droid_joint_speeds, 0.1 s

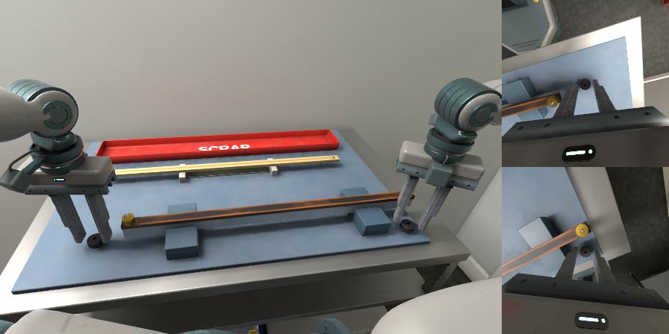R joints 104 42 -96 132 100 -86 -62, 443 -167 45, 0 0 -100, -49 -87 0, 38. L joints -18 110 13 122 104 -76 33, 437 477 43, 0 0 -100, 4 100 0, 39. Torso joints 568. Base. Camera 35 223 479, 81 -9 -58, -8 -100 3

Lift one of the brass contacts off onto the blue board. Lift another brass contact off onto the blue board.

[0.31, 0.01, 0.08, -0.20, 0.36, -0.13, 0.76, 0.71, 0.09, 0.11, 0.30, -0.07, 0.29, -0.27, -1.38, 0.70, -0.001, 0.000, 0.000, 0.00]
